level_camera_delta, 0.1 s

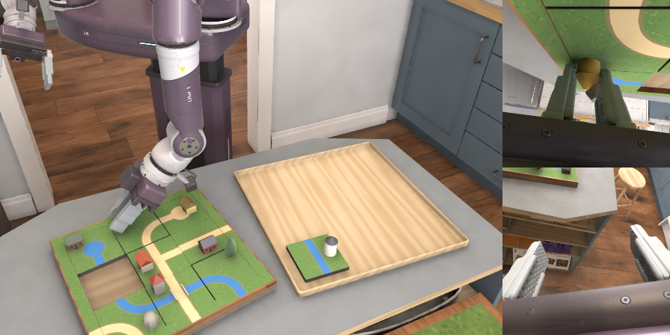R -509 477 946, 23 50 -84, -77 -43 -47, 94. L -262 640 663, -64 74 -21, 31 0 -95, 25. Base. Camera 688, 0 61 79, 100 0 0

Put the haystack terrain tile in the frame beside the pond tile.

R500500500500500500500 L500501500500500500510 B500500500
